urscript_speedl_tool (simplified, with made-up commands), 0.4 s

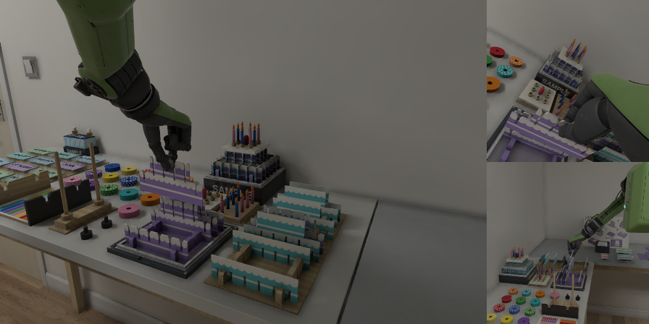R -145 193 624, 1 99 13, 54 -11 83, 0, tips 15 41 124, 16 54 126, 7 44 66, -10 41 59. Base. Camera 367, 0 29 96, 100 0 0

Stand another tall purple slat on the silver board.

speedl(in_tool([0.003, -0.002, -0.001, 0.01, 0.01, -0.02]), a=5)
rq_move(255)
set_thumb([0.000, 0.000, 0.000])
set_index([0.000, 0.000, 0.000])
set_middle([0.000, 0.000, 0.000])
set_ring([0.000, 0.000, 0.000])
set_base([0.000, 0.000, 0.000])
